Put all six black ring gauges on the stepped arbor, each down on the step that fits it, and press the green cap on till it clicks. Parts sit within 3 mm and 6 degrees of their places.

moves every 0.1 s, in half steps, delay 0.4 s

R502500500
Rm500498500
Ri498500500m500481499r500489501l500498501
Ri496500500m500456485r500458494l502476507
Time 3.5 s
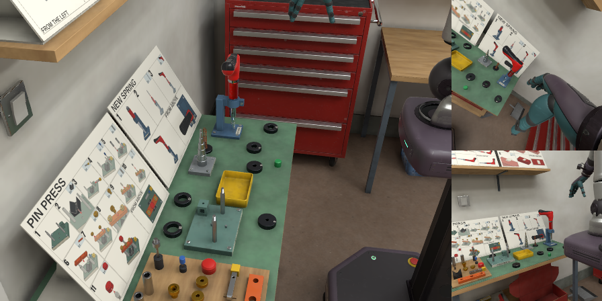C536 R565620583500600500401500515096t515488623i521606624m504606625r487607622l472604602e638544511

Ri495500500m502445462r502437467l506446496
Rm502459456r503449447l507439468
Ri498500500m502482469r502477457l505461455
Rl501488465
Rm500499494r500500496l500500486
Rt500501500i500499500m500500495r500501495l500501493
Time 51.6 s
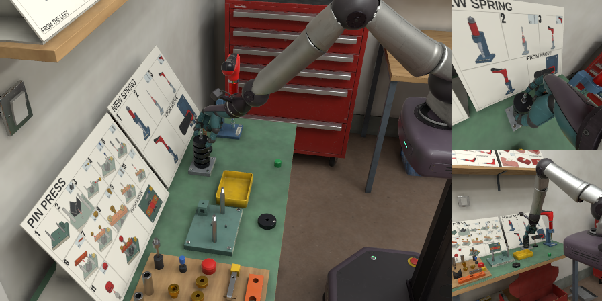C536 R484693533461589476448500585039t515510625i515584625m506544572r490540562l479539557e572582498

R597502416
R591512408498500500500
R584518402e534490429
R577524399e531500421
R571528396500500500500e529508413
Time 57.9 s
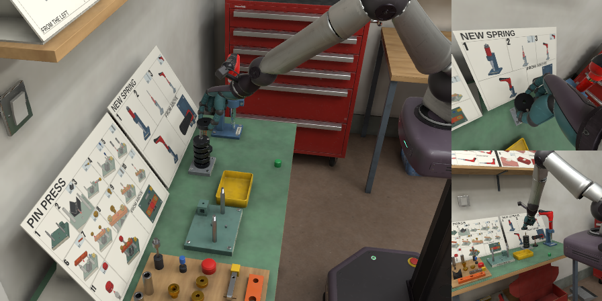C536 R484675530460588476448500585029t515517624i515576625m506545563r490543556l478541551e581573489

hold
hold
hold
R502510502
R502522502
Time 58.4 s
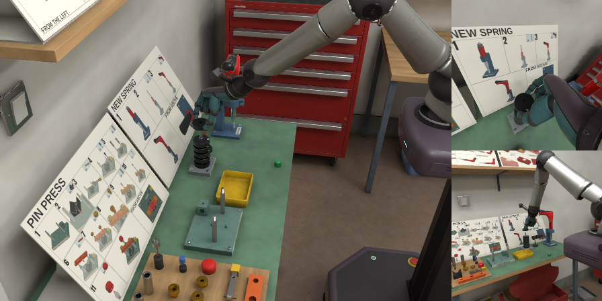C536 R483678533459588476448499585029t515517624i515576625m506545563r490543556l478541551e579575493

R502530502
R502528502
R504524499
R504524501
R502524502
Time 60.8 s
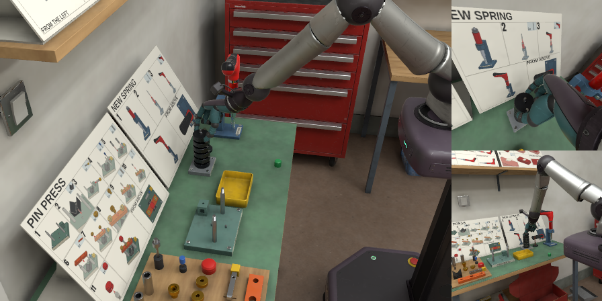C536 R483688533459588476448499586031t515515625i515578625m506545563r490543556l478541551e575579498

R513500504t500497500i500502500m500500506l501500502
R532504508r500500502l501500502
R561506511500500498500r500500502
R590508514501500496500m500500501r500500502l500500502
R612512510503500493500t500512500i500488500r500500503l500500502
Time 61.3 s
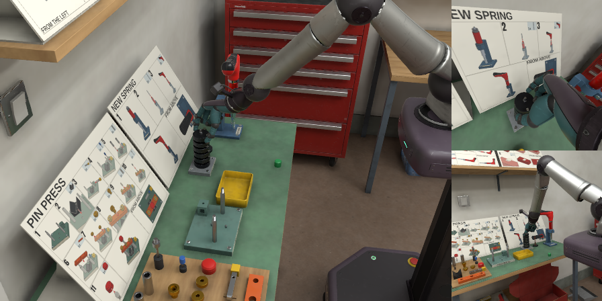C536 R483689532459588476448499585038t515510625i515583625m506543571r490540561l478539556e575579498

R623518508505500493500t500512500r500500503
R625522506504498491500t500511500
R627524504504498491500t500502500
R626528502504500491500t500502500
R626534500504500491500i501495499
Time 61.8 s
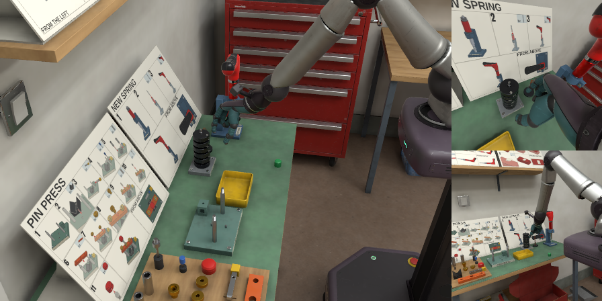C536 R499691534462589477448500586032t515514625i515579626m506543574r490540565l478539559e579573506

R620544499504500491500t500500499i500499500
R611554498503500491500t500501500
R591558498503500493500
R563554499
R536542500
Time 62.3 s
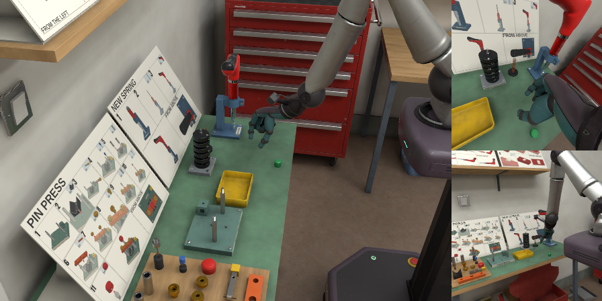C536 R527697535467593481448500585022t515521625i515571625m506543574r490540566l478539559e585567512

hold
R506508499
hold
hold
R500512502t500503500i500497500
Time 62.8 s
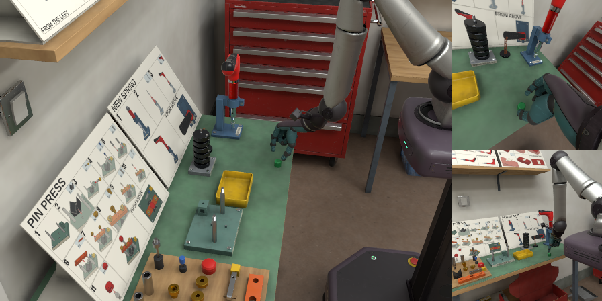C536 R542708535471594482448500585022t515521625i515572625m506543574r490540566l478539559e580573517

R500522502t501509498i501492498m500500499r500500498l501500499
R500530502t500504499i500497499m500501500r500500499l501500500
R502528502t501509498i501492498m500500498r500500498l500500499
R502524502t500499501i500501501m500500501r500500501l500500501
R502520502t500505499i500495499m500500499r500500499l500500499
R502512500t499494501i499504501m500500502r500500501l500500501
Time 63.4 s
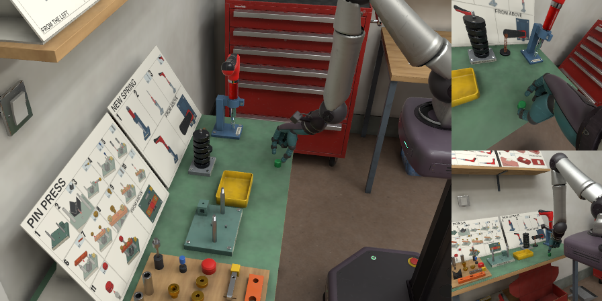C536 R542710535471594482448500585017t515525624i515569625m506543574r490540566l479539559e578576518

R502506500m500500501r500500501
Rt499494501i499505501
Rt500505501i500497501
Rt500511500i501490500
Rt500506500i501491500
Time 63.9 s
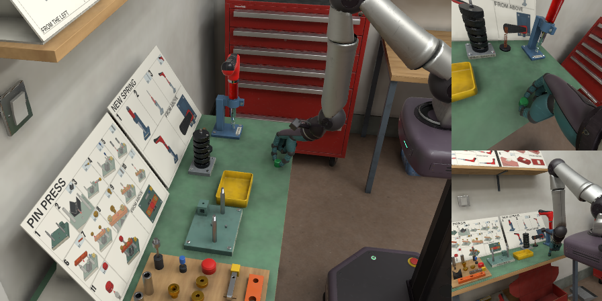C536 R542716535471594482448500585012t515528624i515567624m506543574r490540565l479539559e574581520

Rt500506498i500495498m500500499r500500499
Rt501512496i501490496m500500497r500500497l501500498
Rt502519494i502485495
R500496500t502517495i503485495m500500497r500500497l501500497
R494478499i503484495m500500497r500500497
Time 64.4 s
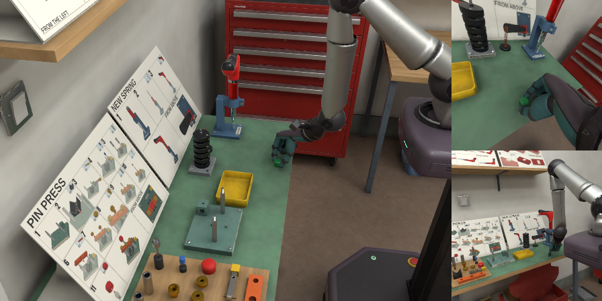C536 R542716535471594482448500585008t515531625i516564626m506543574r490540566l478539559e574581520

R482456499m500500497r500500497l501500498
R463426499m500500497r500500497l500500498
R444408496
R428396493m500500497r500501497l500500498
R419396492
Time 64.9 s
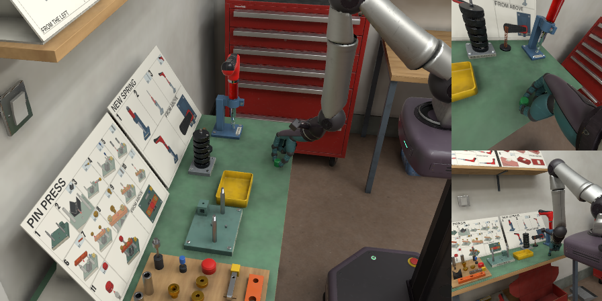C536 R542715534471594482448500585006t515532624i516563625m506544570r490540562l479539556e574580519

R411398494m500500497l500501498
R408404494m500500497r499501498l500501498
R401410493
R395416493
R385426494m500501499r500502499l500501499
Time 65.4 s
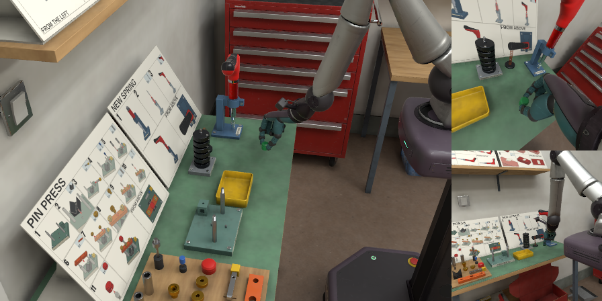C536 R528695533471594482448500585007t515532624i516563625m507544566r491541558l479539553e589564506

R379438495
R378462500
R385488503
R410516506
R438530507
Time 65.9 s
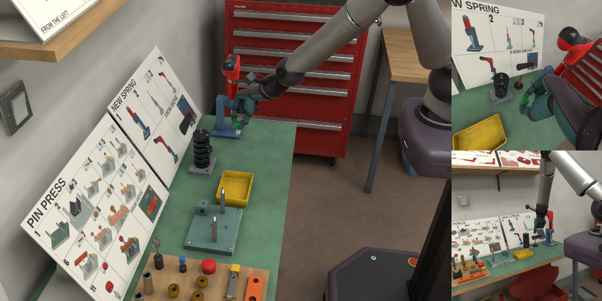C536 R507678532471594482448501585007t515532624i516563625m507544563r490542556l478541551e590567485

R470524505
R489512504
hold
R503500504
hold
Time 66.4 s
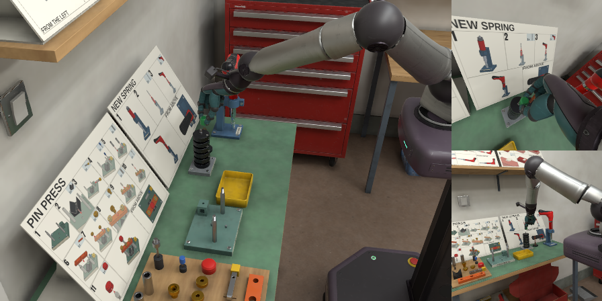C536 R484676532471594482448500585007t515532624i516563625m507545562r490543556l478541551e578585474

hold
R504502501
R504508501
R504512501
R502514502
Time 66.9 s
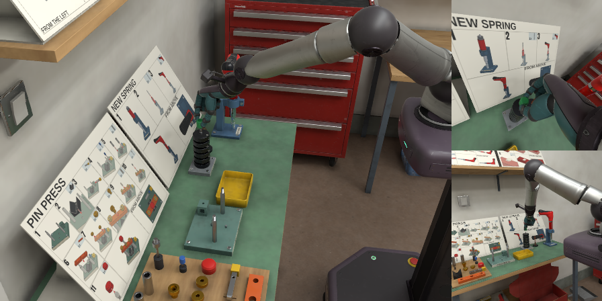C536 R483678533471594482448500585007t515532624i516563625m507545562r490543556l478541551e577586474

R502514502
R502512502
hold
R502502502
hold
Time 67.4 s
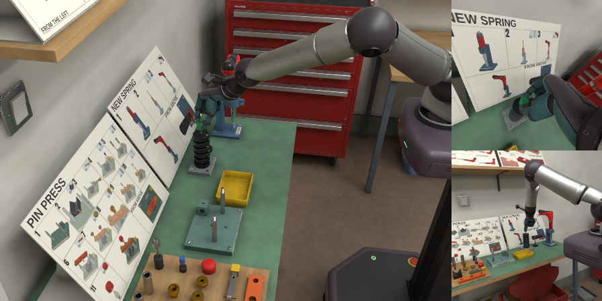C536 R483680533471594482448500585007t515532624i516563625m507545562r490543556l478541551e576587475

hold
R502506502t504523491i503477491m500500501
R502512502t504526489i504475489
R502516502t504527489i504474489
R502514502
R502514502i502474489
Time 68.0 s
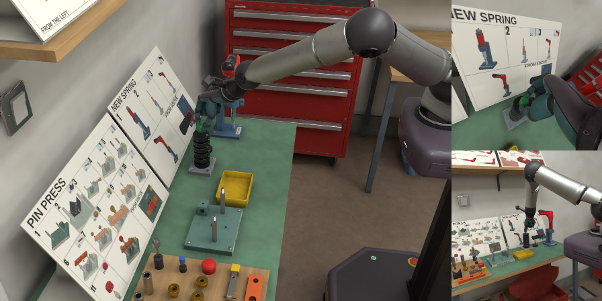C536 R483682533471594482448500585007t515532624i516563625m507545562r490543556l478541551e576587475

R498510500t506526489i496474488m500500499
R500502502t509526489
R505494503t513526490i505475490
R505488503
R505486503
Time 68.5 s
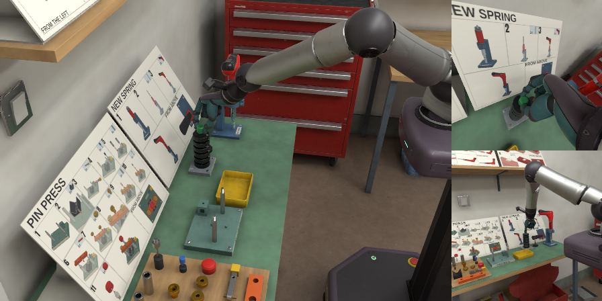C536 R483683532470594482448500585005t512534623i523562625m507545563r490543556l478541551e575588476

R505486503
R503486504
hold
hold
R504498501500500500500
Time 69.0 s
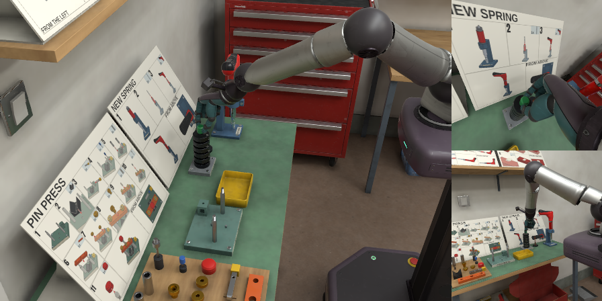C536 R483683532471594482448500585006t512534624i515563625m507545562r490543556l478541551e575588476

hold
hold
R502496502
R502498502
hold
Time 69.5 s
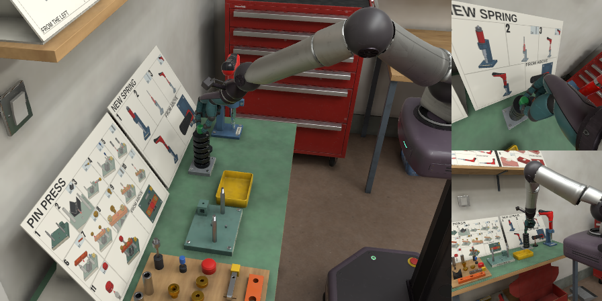C536 R483683532471594482448500585006t514533624i515563625m507545562r490543556l478541551e575587476

hold
hold
hold
R502498502
hold
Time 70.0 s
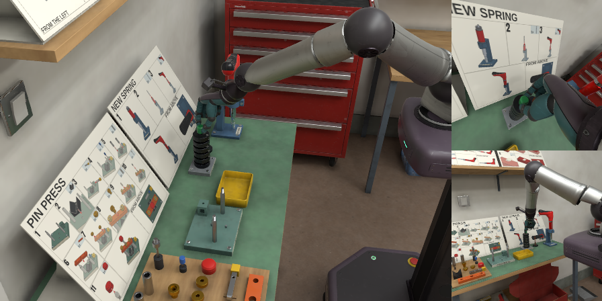C536 R483683532472594482448501585006t516534624i516563625m507545562r490543556l478541551e575588476

hold
Rt505526489
Rt503516494i502483494
Rt500503499i500497499
Rt500498500i500502500
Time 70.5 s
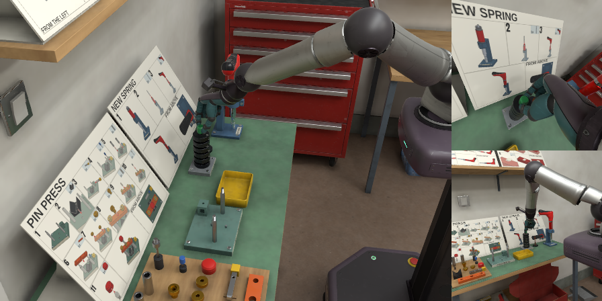C536 R483683533472594482448500585006t517533624i516563625m507545562r490543556l478541551e575588476

Rt500497500i500504500
Rt501492500i501506500m500500502r500499501l500499501
Rt500492500i500506500m500499506r500499502l501498503
Rt500495500i500502500m500499509r500498506l501498505
Rt499499500m500499507r500499504
R506490501t499491500i500508500m500500505
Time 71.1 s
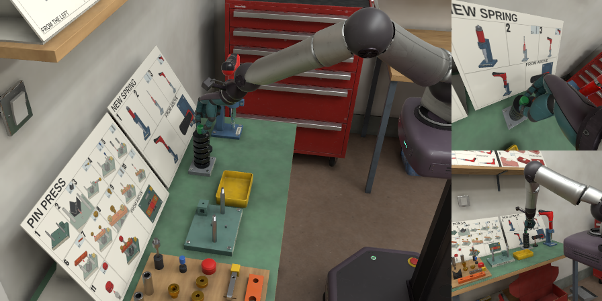C536 R483683532472594482448500585010t516531624i515566626m507545562r490543556l478541551e575588476

R514468499500500502500t500484500i500515500r500498503l500500502
R534446496t500486500m499500502r500498503
R564436493r500499503l500500502
R591438488m500500501r500500502
R609446486l501500502
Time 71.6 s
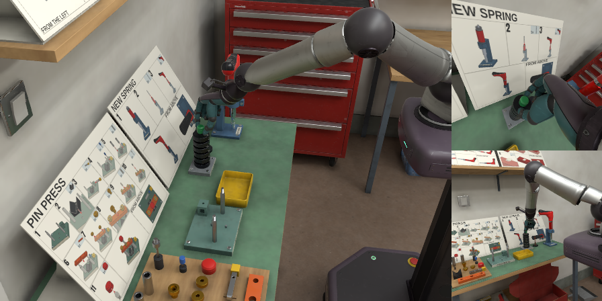C536 R483683532472594482448501585020t515523624i515572626m507543572r490541561l479539556e575588476

R617452485t500499500r500501501
R619460485r500501501
R611468484
R591476488
R563486491
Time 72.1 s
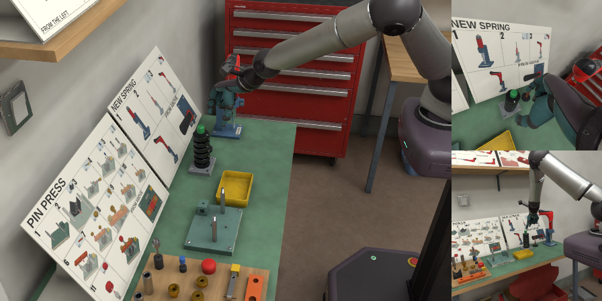C536 R497671530470594482448500585041t515509624i515585625m506543574r490539565l479539558e588573474

R534492496
hold
hold
hold
hold
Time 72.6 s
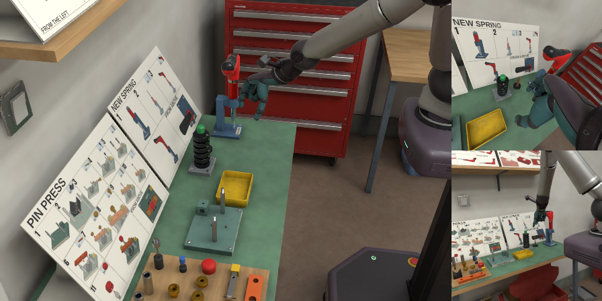C536 R518664527470594482448500585041t515508624i515585625m506543574r490540566l479539559e605560475

hold
R503498504
hold
R503498504
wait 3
R502498502
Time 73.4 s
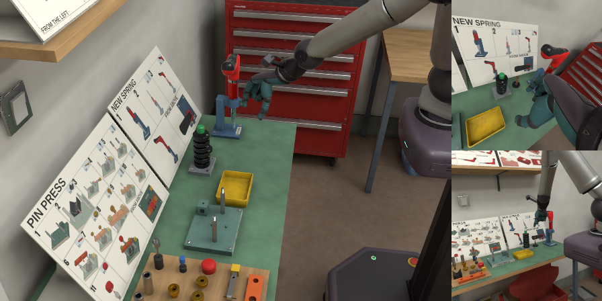C536 R520664527471594482448500585041t515508624i515585625m506543574r490540566l479539559e607560475

hold
hold
hold
hold
hold
